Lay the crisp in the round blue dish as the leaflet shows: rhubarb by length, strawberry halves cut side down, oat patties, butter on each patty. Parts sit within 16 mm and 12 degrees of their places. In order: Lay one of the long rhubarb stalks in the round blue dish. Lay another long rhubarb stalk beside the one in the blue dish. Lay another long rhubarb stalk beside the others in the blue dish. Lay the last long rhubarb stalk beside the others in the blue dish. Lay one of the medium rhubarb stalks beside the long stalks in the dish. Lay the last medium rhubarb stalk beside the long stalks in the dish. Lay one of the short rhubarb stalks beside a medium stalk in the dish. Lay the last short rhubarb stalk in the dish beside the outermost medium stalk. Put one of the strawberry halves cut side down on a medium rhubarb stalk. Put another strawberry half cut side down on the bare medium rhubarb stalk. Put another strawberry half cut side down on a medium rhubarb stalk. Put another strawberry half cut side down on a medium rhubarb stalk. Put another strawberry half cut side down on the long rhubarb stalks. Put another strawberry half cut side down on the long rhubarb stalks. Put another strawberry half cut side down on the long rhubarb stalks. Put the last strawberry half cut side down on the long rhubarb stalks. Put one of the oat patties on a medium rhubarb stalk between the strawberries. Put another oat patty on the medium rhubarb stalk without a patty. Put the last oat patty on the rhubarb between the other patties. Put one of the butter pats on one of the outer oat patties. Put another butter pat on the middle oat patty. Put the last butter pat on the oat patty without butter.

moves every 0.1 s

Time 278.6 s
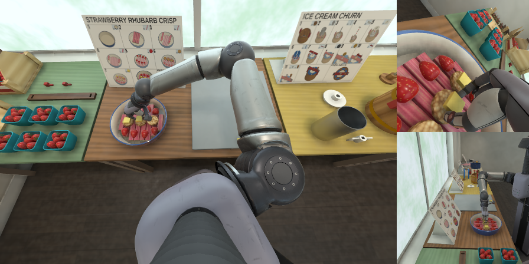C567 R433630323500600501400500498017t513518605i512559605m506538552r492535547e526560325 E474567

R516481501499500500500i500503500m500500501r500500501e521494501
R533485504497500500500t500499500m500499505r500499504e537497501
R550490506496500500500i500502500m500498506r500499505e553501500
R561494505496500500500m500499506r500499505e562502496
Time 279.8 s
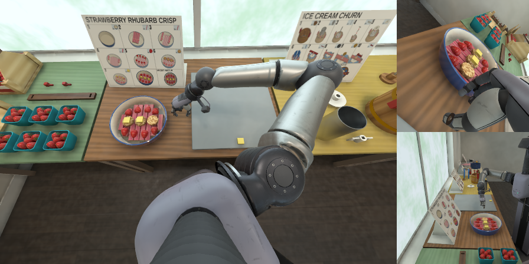C567 R486624323500600490400499498021t512516605i512563605m505536562r492534555e578564310 E474567

R567500485496500499500
R566500482
R565500480497500500500
R565500477497499500500
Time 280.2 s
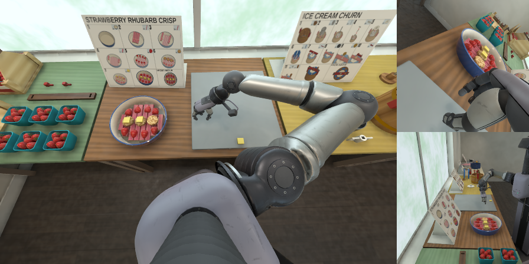C567 R507624317499599487400499499021t512516605i512563605m505536562r492534555e595570291 E474567

R564501475497499499500
R563502473e521518424
R562504471498500499500e514512423
R561506469498500499500e507509424
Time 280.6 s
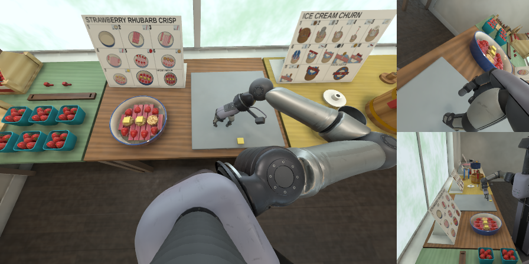C567 R528625309499599485400499498021t512516605i512563605m505536562r492534555e603576266 E474567

R557509470
R550512472
R537515478
R524515485
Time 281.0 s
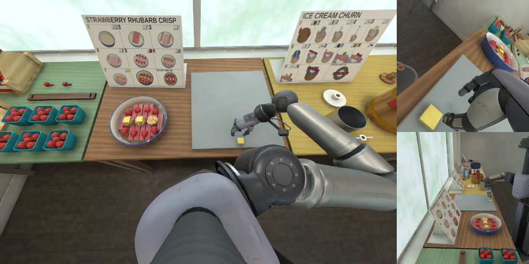C567 R545628300499599484400499498021t512516605i512563605m505536562r492534555e602578246 E474567

R512511493
R505506497499500499500
hold
hold
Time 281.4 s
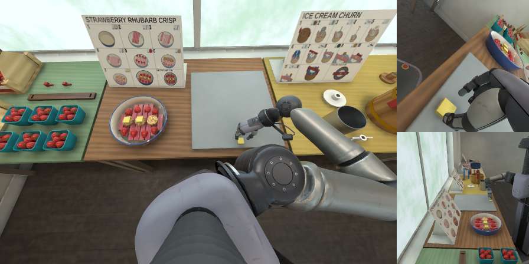C567 R548631298500599483400500498021t512516605i512563605m505536562r492534555e602578242 E474567

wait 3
R498500501
hold
hold
R499500501
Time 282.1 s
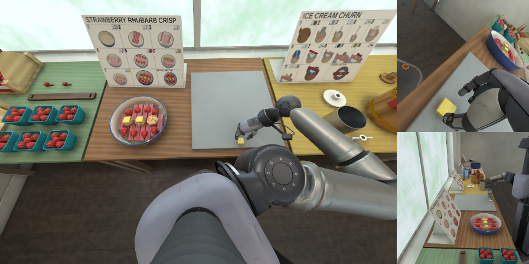C567 R548631298500599483400500498021t512516605i512563605m505536562r492534555e602578243 E474567

hold
hold
R499510501t500496500i500504500
R498519501499501500500
R499522501
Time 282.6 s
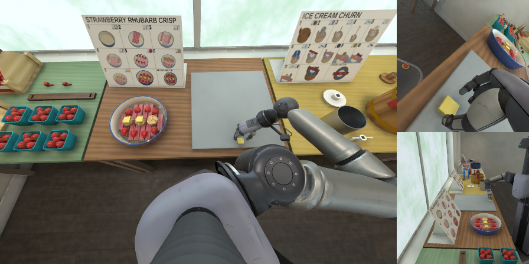C567 R548635298500598482400500499026t512513605i512566605m505537562r492534555e602578244 E474567

R499518500
R499511500
hold
hold
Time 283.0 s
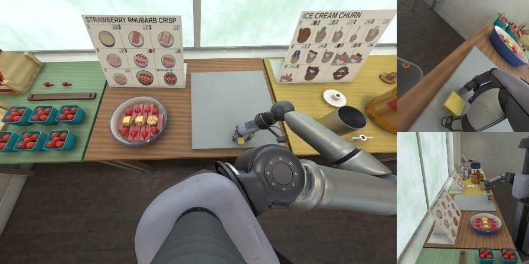C567 R548638298500598482400500499027t512512605i512566605m505537562r492534555e602578245 E474567

hold
Rt500505500i500496500
Rt500506500i500495500
Ri500495500
Rt500506500i500495500
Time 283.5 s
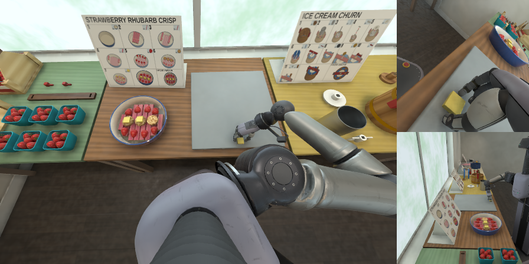C567 R548638298500598482400500499022t513515605i512562605m505537562r492534555e602578245 E474567

Ri500496500
Rt500505500i500496500
Rt500506499i500496500
Ri500496500
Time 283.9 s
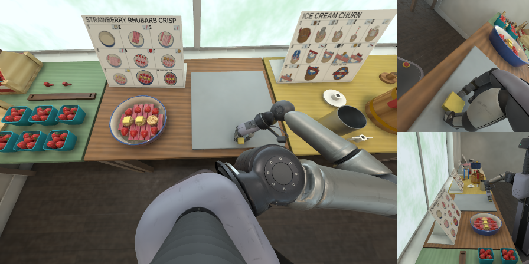C567 R548638298500598482400500499016t513518605i512557605m506537562r492534555e602578245 E474567

Rt500506500i500495500
Rt500503499i501497499
Rt500508498i501493498m500500498r500500498
Rt501512497i502489497m500500497
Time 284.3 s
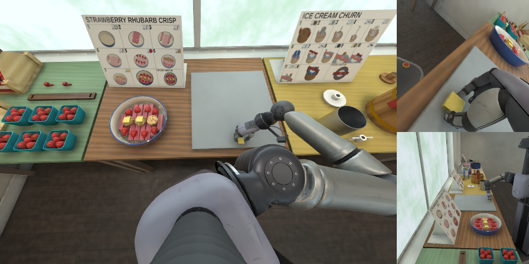C567 R548638298500598482400500499014t513519604i513556605m506537561r492534554e602578245 E474567

R499500500i501490497r500500497
R499496500m500500497
R499492500r500500498
R499485500m500500497r500500498
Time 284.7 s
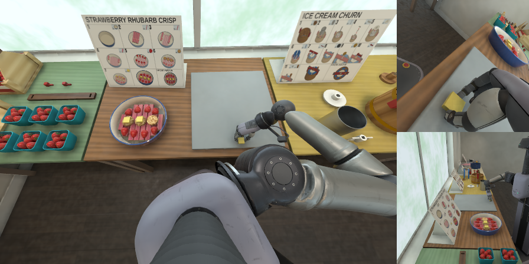C567 R548637298500598482400500499013t513520604i513555605m506537558r492534552e602578245 E474567

R497480501t500508499i501494499r500500498
R489475507t500505499i501496499m500500497r500500498
R478473515r500501498
R464475524m500501500
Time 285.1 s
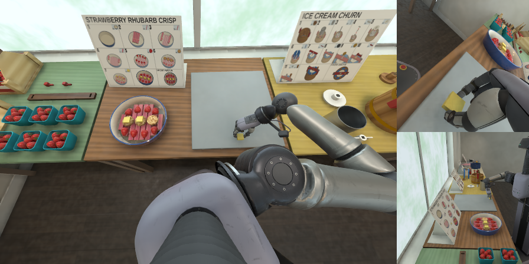C567 R544629301500598482400500499014t513520604i513556605m506537555r492535549e602577247 E474567

R453481531m500500501r500501500
R445487533
R441492533
R438495530t500507499i500493499
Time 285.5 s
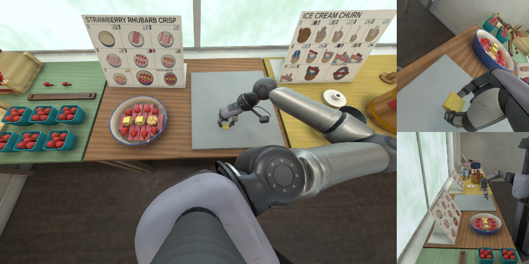C567 R527625312500598482400500499014t513520604i513556605m506537556r492535549e602575268 E474567

R436497528t501508499m500501499r499500499
R435498525501499500500t501509498i501491498m500501498
R434499523t501510498i502490497r500501498
R434500520t501511498i502488497m500500498
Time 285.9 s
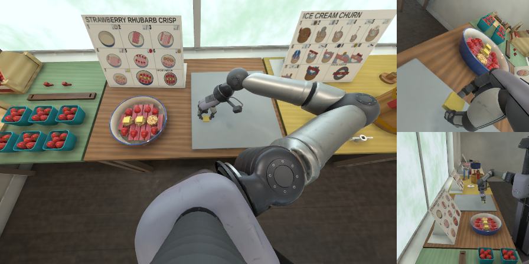C567 R506624320501598482400501498014t513520604i513556605m506538554r491536548e594569292 E474567

R433500517i502489497
R432500513
R432500510500500501500
R431500507
